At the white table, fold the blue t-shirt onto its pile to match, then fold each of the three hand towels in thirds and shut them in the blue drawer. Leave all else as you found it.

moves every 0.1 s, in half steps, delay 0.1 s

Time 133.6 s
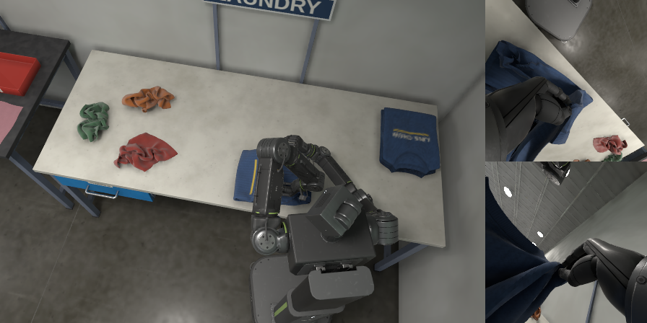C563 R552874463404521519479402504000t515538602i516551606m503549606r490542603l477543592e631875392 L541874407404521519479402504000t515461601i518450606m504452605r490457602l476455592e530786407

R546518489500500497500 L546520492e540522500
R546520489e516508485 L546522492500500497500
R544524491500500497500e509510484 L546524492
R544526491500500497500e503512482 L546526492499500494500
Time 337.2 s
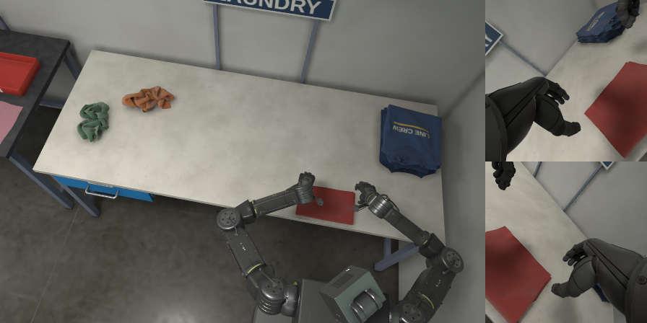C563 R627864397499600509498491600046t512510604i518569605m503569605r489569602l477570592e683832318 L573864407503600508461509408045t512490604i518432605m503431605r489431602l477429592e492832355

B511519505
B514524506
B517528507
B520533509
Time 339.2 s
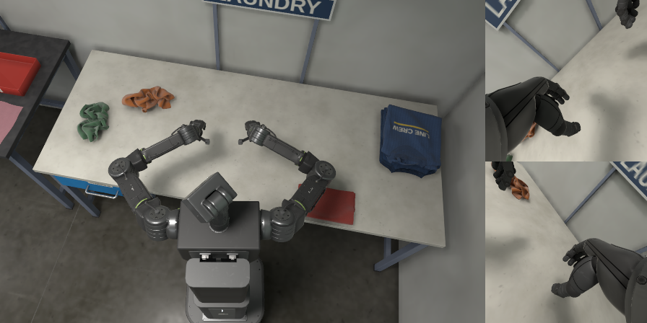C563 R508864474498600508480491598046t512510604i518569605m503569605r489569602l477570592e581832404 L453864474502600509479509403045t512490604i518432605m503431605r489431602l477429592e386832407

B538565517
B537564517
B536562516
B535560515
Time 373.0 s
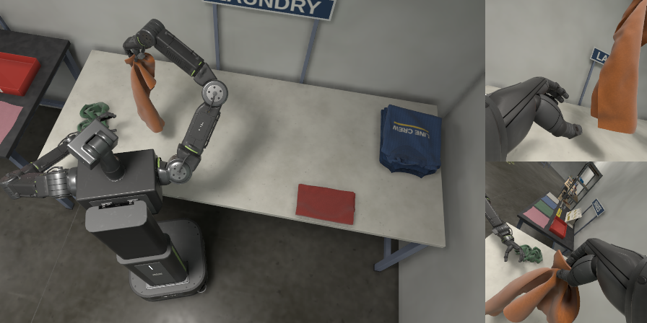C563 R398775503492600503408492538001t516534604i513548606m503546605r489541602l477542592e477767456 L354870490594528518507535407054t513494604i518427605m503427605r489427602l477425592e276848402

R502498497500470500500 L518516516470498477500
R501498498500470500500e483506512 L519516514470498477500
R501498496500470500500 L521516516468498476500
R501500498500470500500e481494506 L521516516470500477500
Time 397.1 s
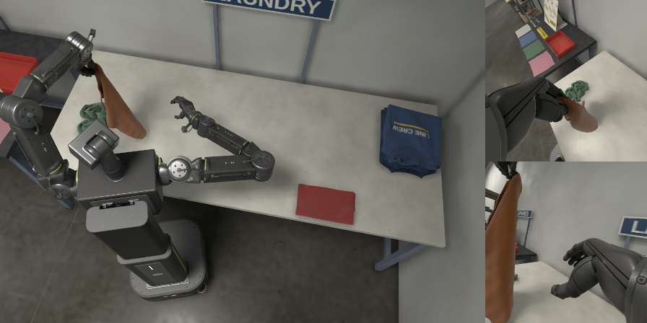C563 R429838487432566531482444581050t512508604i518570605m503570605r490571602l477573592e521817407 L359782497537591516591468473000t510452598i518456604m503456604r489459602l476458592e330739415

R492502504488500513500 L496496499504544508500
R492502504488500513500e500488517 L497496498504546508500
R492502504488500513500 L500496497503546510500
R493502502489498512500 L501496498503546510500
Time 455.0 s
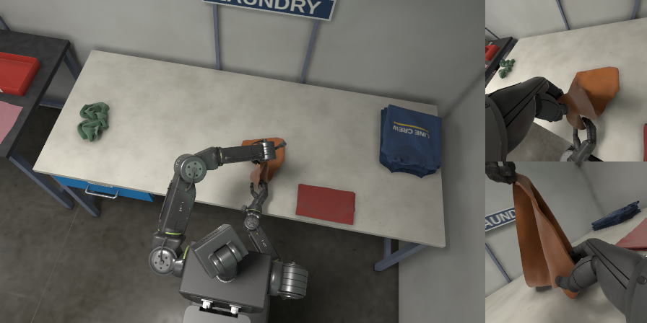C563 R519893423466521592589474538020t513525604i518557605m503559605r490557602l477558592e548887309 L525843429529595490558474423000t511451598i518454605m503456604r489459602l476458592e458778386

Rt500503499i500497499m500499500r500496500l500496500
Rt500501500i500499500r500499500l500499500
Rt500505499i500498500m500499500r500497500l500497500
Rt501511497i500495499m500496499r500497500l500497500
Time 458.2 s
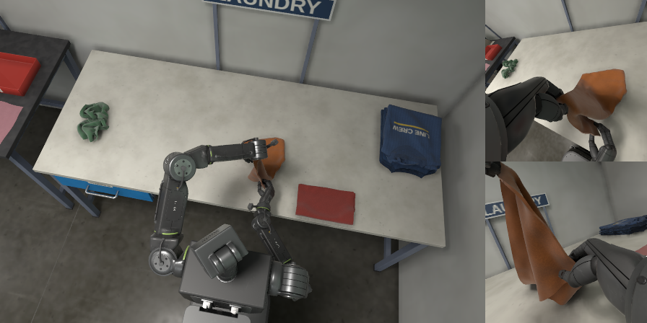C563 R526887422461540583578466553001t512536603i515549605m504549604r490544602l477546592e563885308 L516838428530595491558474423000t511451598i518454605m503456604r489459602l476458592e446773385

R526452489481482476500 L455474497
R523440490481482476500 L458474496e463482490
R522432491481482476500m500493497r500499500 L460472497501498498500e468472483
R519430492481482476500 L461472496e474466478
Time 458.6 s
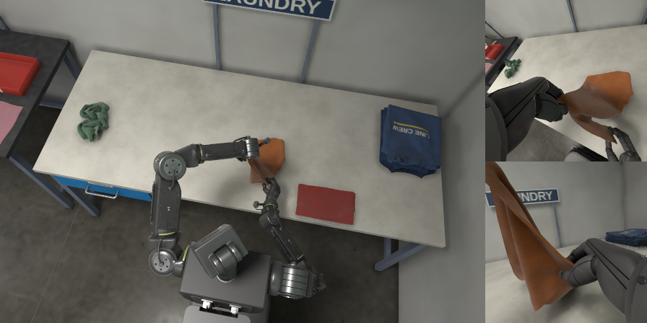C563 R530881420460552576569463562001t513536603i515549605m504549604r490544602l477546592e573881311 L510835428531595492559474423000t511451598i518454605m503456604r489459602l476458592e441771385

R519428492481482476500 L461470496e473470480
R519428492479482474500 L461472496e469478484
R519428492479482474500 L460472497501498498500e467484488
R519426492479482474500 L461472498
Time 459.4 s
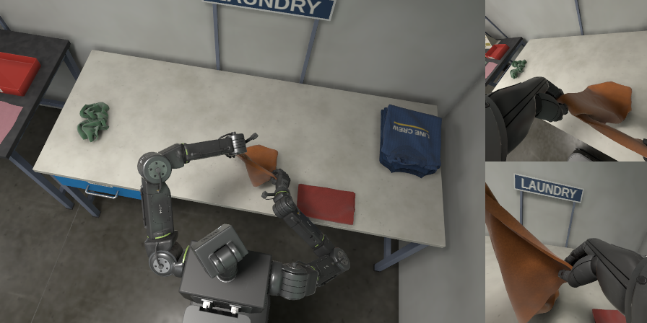C563 R536858418464576554545463581000t513536603i515549605m503548604r490543602l477546592e593862327 L498826428533594493560474424000t511451598i518454605m503456604r489459602l476458592e431764379

R506392492479482474500e542384571 L472460494e483472472
R506392492479482474500e548352566 L472460494501500498500
R508392493481482476500e552326551 L472460494
R508392493480482477500e541320538 L472460494501498498500
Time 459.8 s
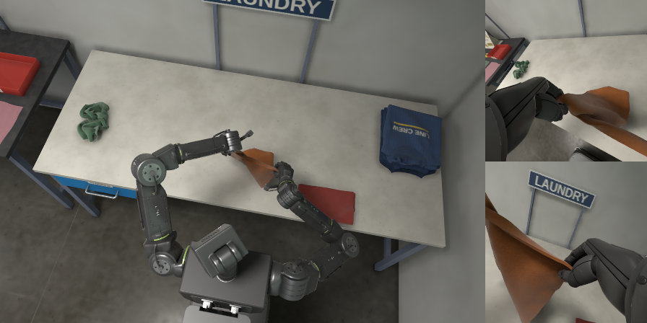C563 R538840417472587541530468590000t513535603i515549605m503548604r490543602l477546592e601838340 L493820427534594494560474424000t511451598i518454605m503456604r489459602l476458592e426759374

R505394494480482477500l500499500e528326526 L476454492
R499394494480484477500e509334522 L482450491501498498500e490480477
R495394496480484477500e495344516 L484444491e497474470
R494394495480484477500e484352511 L486442492501498498500e500474470
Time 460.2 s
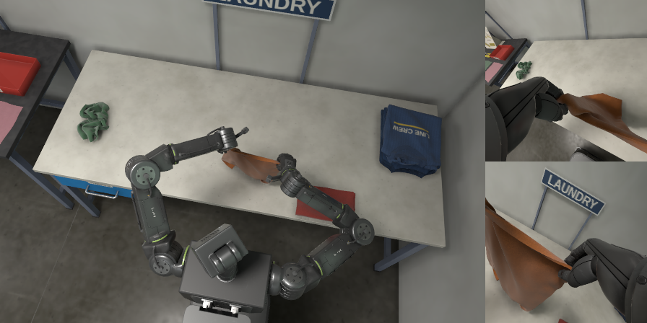C563 R539826416480593530519474595000t513535603i515549605m503548604r490543602l477545592e604818344 L490814426534594495560474425000t511451598i518454605m503456604r489459602l476458592e424757372

R492396497480482477500e476358505 L487440490
R492396497481482476500e467364500 L487440490503498500500
R492396497481482476500e459366494 L487440490
R491402496482484477500e456380492 L486444492501500498500e497484480
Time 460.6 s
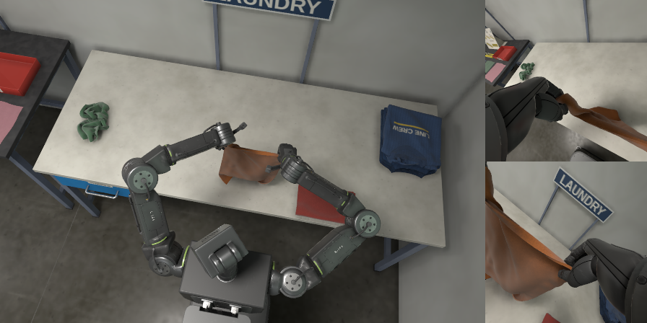C563 R538810415490598518507483598000t514535603i515549605m503548604r490543602l477545592e602794345 L488804425535594496561474425000t511451598i518454605m503456604r489459602l476458592e423753367

R494426495488488483500e463414492 L490460493e499488484
L494476495501500498500
hold
hold
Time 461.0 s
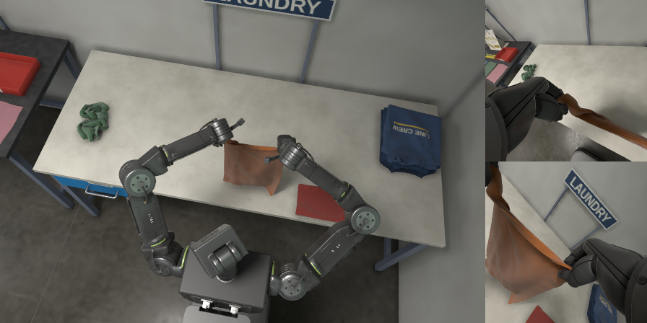C563 R537797415500600509498491600000t514535603i515549605m503548604r490543602l477545592e596779343 L487797424536593496561474425000t511451598i518454605m503456604r489459602l476458592e423751364

hold
hold
hold
hold
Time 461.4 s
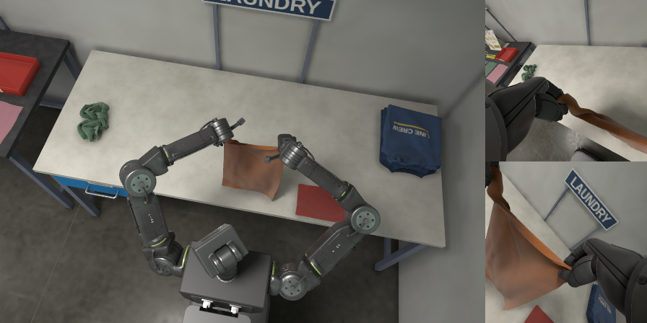C563 R538797415500600509498491600000t514535603i515549605m503548604r490543602l477545592e596778343 L487797425536593497561474425000t511451598i518454605m503456604r489459602l476458592e423751364

hold
hold
hold
R490510463493500500500e503482482 L491510466
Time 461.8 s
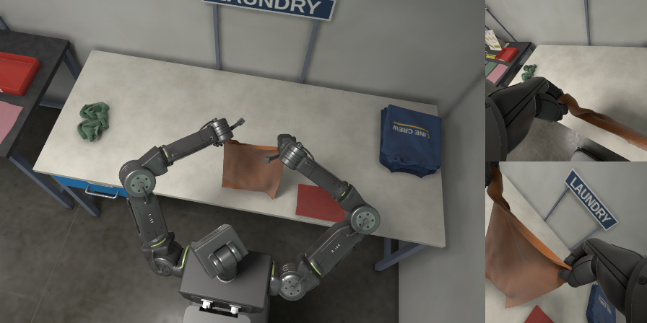C563 R537797415500600509498491600000t514535603i515549605m503548604r490543602l477545592e596778343 L487797425536593497561474425000t511451598i518454605m503456604r489459602l476458592e423751364

R484520428487500500500e507464460 L484522431498502499500
R478528396481500498500e507448440 L477530400
R476532382480500500500e503444432 L474532388497504498500
R474534381477500500500e504458441 L474534388497504498500
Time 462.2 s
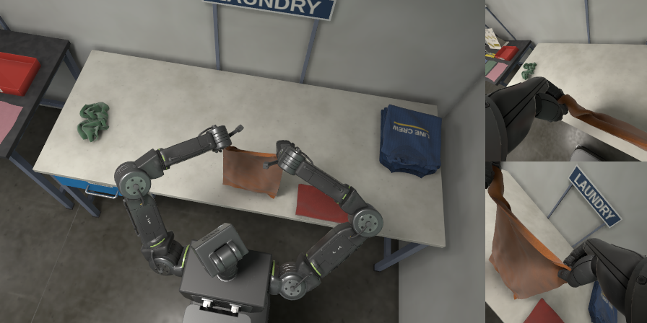C563 R535800404500600503498497600000t514535603i515549605m503548604r490543602l477545592e597772336 L485800415536593496560474424000t511451598i518454605m503456604r489459602l476458592e416749359

R478540389477502500500i501485494 L476540395
R485560419 L483562422496504499500
R491584451 L490584453497502500500
R496602475 L495602476e495520534
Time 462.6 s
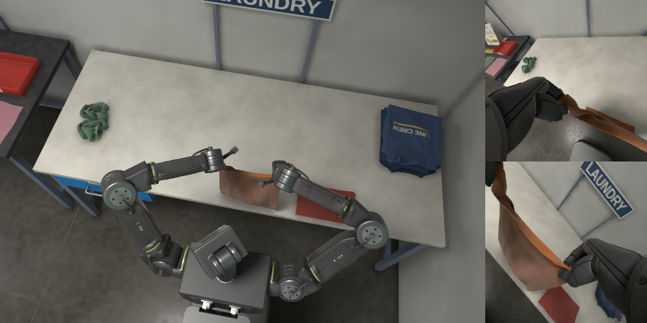C563 R532806389500600494498506600000t514535603i515548605m503547604r490543602l477545592e598769330 L482806400537593495558472424000t511451598i518454605m503456604r489459602l476458592e411749355

R498610486 L497610488e504526545
R498612489 L496614489e505532554
R497612488 L495614486e507542560
R497612488 L495614486e513544562
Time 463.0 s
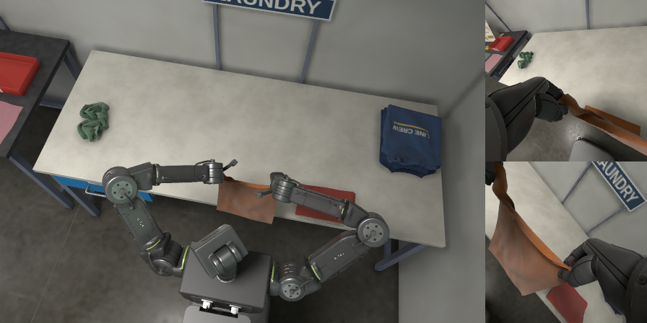C563 R532823386500600492498508600000t514535603i515548605m503547604r490543602l477545592e601774333 L482823398537593494558472423000t511451598i518454605m503456604r489459602l476458592e410753360

R497610490 L497610490
R501602508502500501500 L501602508e521554566
R505594526504500501500 L505594526e521558566
R509586542507500500500 L508586543502500501500e521566566
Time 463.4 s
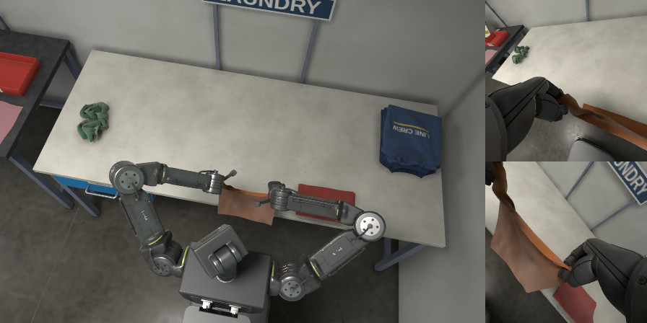C563 R531841385500600492498508600000t514535603i515548605m503547604r490543602l477545592e601781337 L482841397537593494558472423000t511451598i518454605m503456604r489459602l476458592e413759370

R511582548508500499500 L507582550e518574563
R510580550510500500500 L509582552503500502500e519572559
R510578550510500500500 L509580552e517578555
R512578551510500500500 L509580552504500501500e517580550
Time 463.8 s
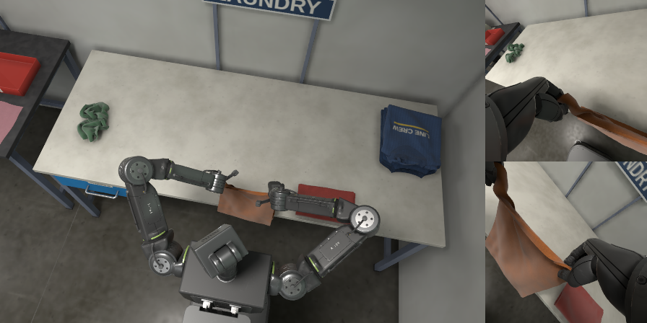C563 R533854393500600495498505600000t514535603i515548605m503547604r490543602l477545592e601788343 L483854404536593494558472423000t511451598i518454605m503456604r489459602l476458592e416770380

R512580551510500500500 L509580552e517580545
R512580551510500500500 L509580552504500501500e513586542
R512580551510500500500 L509582552e517584538
R512580551510500500500 L509582552504498501500e518584533
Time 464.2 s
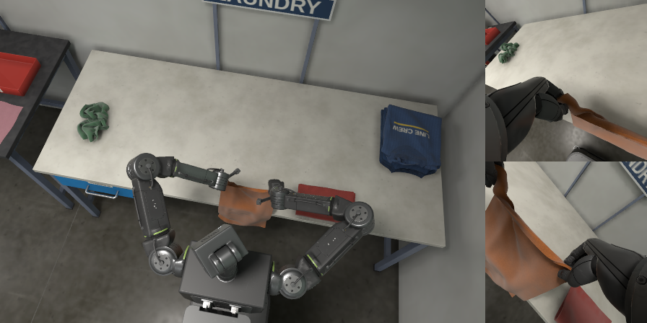C563 R535867401500600500498500600000t514535603i515548605m503547604r490543602l477545592e600796348 L485867413536593495558474423000t511451598i518454605m503456604r489459602l476458592e418782387

R512578554510500500500 L509578554504498501500e517584528
R515566564510500500500 L512566564e520576523
R518552573510500500500 L514554575503500502500
R519542582510500500500 L515544584
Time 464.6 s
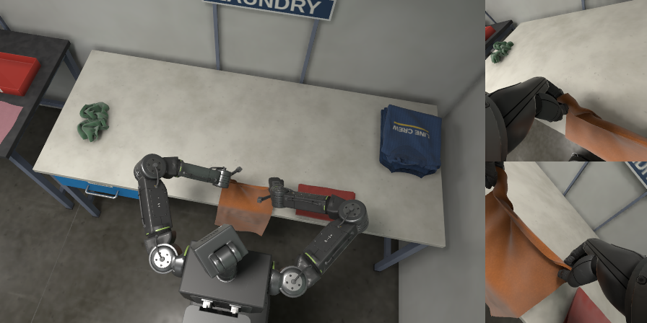C563 R536880410500600504498496600000t514535603i515549605m503547604r490543602l477545592e597804352 L487880422535594496559475423000t511451598i518454605m503456604r489459602l476458592e421795392

R518538586510500500500e474530528 L515538586504500501500
R519536589513500500500e469530532 L516536589504500501500
R519534589e466528532 L516534589506500502500
R520534587511502498500 L516534589
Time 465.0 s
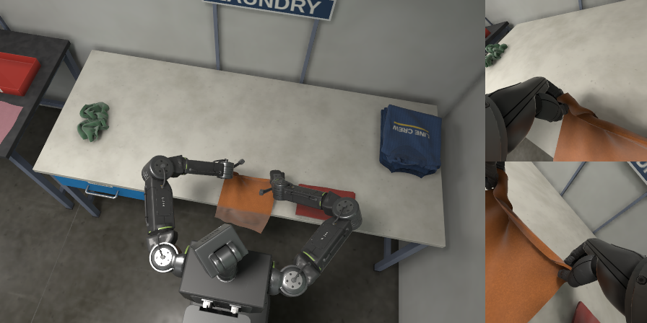C563 R539887423500600509498491600000t514535603i515549605m503548604r490543602l477545592e593809356 L489887435534594497558476422000t511451598i518454605m503456604r489459602l476458592e426803395

R520534587510502500500 L516536589
R520534587513500500500i501484494 L517534590504498501500
R519532584512500501500e457536531 L515534584e564554501
R515522561m500494498 L510524560e553536499
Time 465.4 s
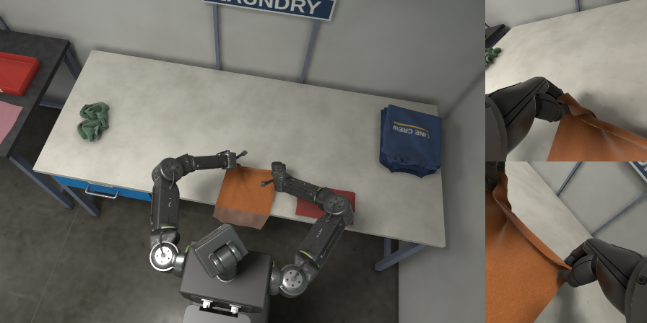C563 R542893438500599514498486599000t514535603i515549605m503548604r490543602l477545592e588814361 L492893449533594498559477422000t511451598i518454605m503456604r489459602l476458592e434810396

R509510534t503524487 L505512534504500501500e534518498
Le516510499
Rm501494497r500499500
hold
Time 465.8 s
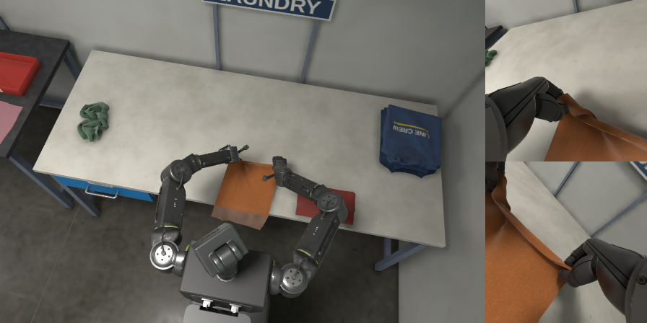C563 R543896446499599517498483599000t514535603i514548605m503547604r490543602l477545592e584817364 L493896457533595499559479422000t511451598i518454605m503456604r489459602l476458592e440814396

hold
R500498500
Rm500494498 B504500500
B513500500
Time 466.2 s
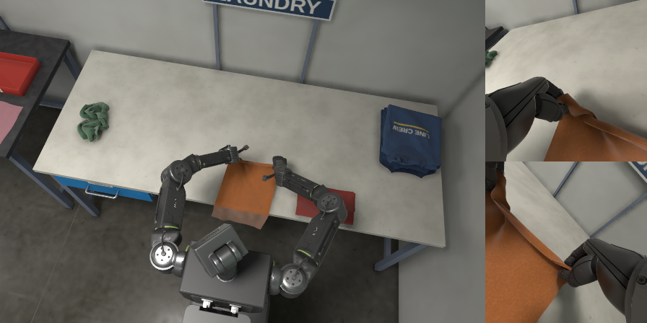C563 R543896446499599517498483598000t514535603i514548605m504547604r490542602l477545592e584817364 L493896457533595499559479422000t511451598i518454605m503456604r489459602l476458592e440815396

B524500499
B533500499
B540500499
B546500499
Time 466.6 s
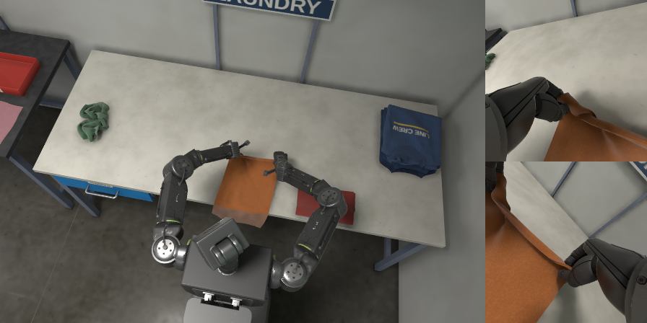C563 R545895454499598518498482598000t514535603i514548605m503547604r490542602l477545592e585817372 L495896465533595500559479422000t511451598i518454605m503456604r489459602l476458592e443815404

Rt503525487 B549499498
B550499498
Ri502484493l500499500 B548500499
Rm501493497 B544500499
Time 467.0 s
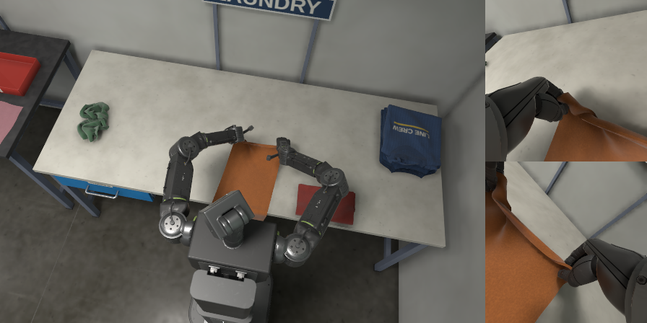C563 R550896473500599517499483598000t514535603i514549605m503547604r490542602l477545592e590817391 L500896485533595499558479422000t511451598i518454605m503456604r489459602l476458592e447815424

Ri502483493 B538500499
B531500499
B521500500
B511500500
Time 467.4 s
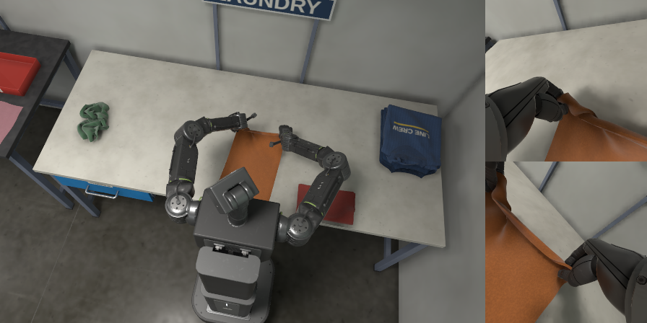C563 R553896490500599517499483599000t514535603i514548605m504547604r490542602l476544592e593817407 L503896502532595499558479421000t511451598i518454605m503456604r489459602l476458592e450814440

hold
hold
hold
hold
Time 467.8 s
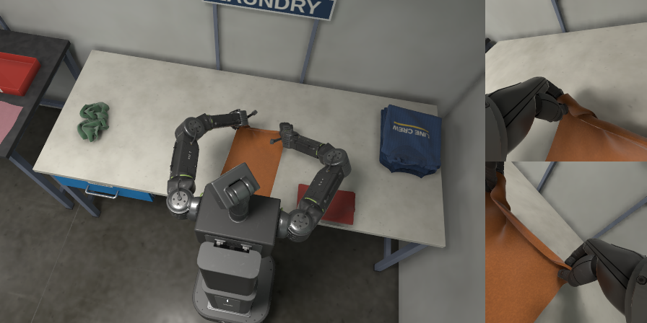C563 R554895491500598518499482598000t514535603i514548605m504547604r490542602l476544592e594817409 L504895504533595499558479421000t511451598i518454605m503456604r489459602l476458592e450814443

hold
hold
hold
hold
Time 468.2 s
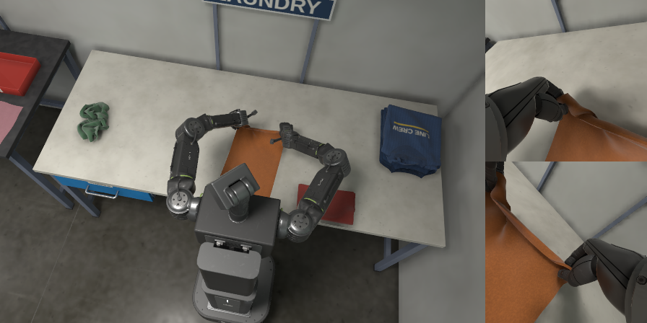C563 R554896492499599517499483599000t514535603i514548605m504547604r490542602l476544592e594817409 L504896504533595499558479421000t511451598i518454605m503456604r489459602l476458592e450815443

R493488482503500500500 L494488485
R487480468 L488480473
R482472454504500501500 L482472464
R481470448 L481468458500498500500
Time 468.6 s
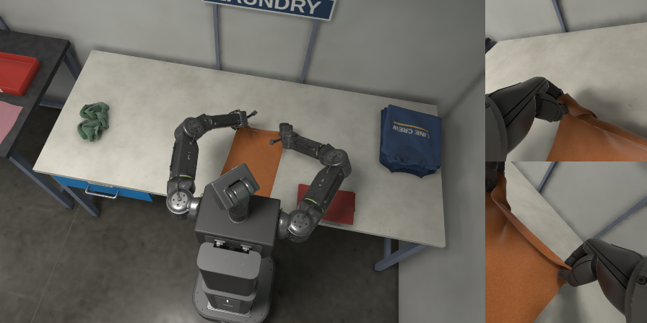C563 R553895490500598518499482598000t514535603i514548605m504547604r490542602l477544592e595817409 L503895503532595499558479421000t511451598i518454605m503456604r489459602l476458592e449813443

R481468446504498501500 L479466457
R479470447504498498500e523484482 L481468458
R483476450e518488486 L481474458e470474497
R484484451503500500500e515492486 L482482457e471478496
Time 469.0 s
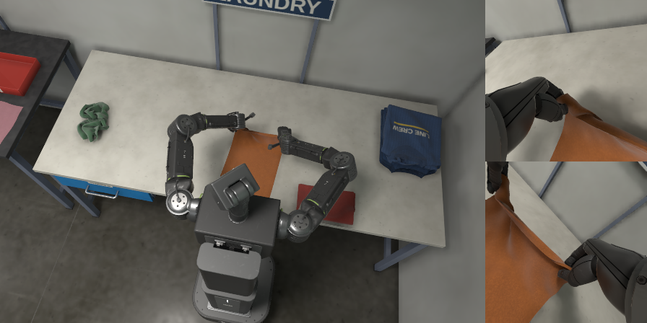C563 R550890482499598521498479598000t514535603i514549605m504547604r490542602l477544592e600815405 L501890496533595500559480422000t511451598i518454605m503456604r489459602l476458592e443808443

R486488452 L483486452e468486496
R486490452504500501500 L483490452e465502496
R486490452 L484490451e464502495
R486490452 L485492454e471500496
